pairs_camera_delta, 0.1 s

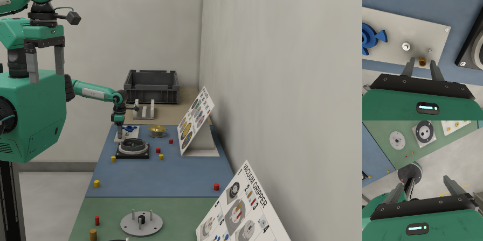R -340 -119 951, -3 95 31, -21 30 -93, 110. L -332 75 2026, -4 95 31, 6 31 -95, 42. Base. Camera 743, 3 -95 -31

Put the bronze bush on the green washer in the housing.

R: position x=+0 y=+0 z=+0 | L: position x=+0 y=+0 z=+0 rotation rx=-0.5 ry=+0.0 rz=-0.1 grip=-40 | base forward=+0 left=+0 turn_left=+0.0
